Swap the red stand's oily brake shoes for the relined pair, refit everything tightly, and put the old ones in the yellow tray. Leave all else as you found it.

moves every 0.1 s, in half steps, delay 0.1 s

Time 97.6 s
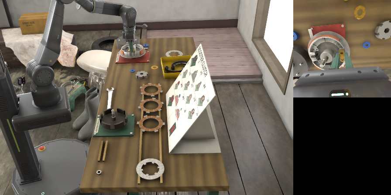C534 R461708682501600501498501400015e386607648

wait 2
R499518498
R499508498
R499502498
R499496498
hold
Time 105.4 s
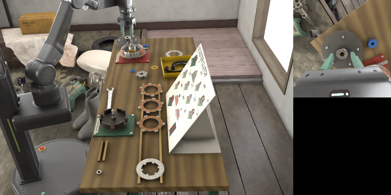C534 R451713741500600500588500452055e388626680

R499518498
hold
R498498496
hold
R499498498500500500460
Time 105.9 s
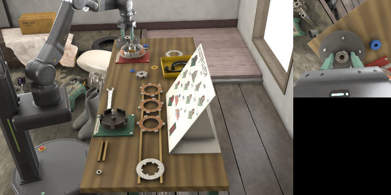C534 R451716741500600500588500452055e388627680

R499498498500500500460
R499498498500500500460
hold
R499498498500500500460
hold
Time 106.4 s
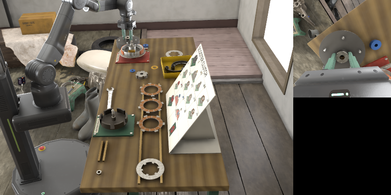C534 R451716741500600500588500452040e388627680

R499494498
R498478496
R499456494
R501422484
R504396469
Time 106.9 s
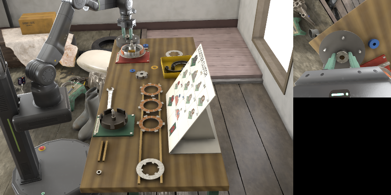C534 R451712741499600499588500452040e388626680

R509394452
R510404441
R513416433
R514420426
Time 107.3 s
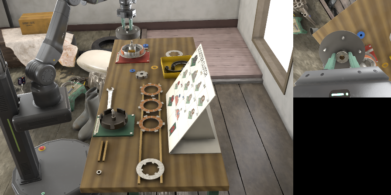C534 R454690728499600500588500452040e385616668

R514426418
R515432416
R517444410
R517458406
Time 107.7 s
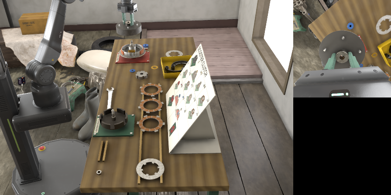C534 R457678711500600500588500452040e382609657

R515484411
R514510426
R508544451
R504564473
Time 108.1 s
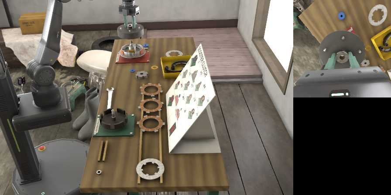C534 R461679696500600500588500452040e381606650

R499562489
R498544496
R498520496
hold
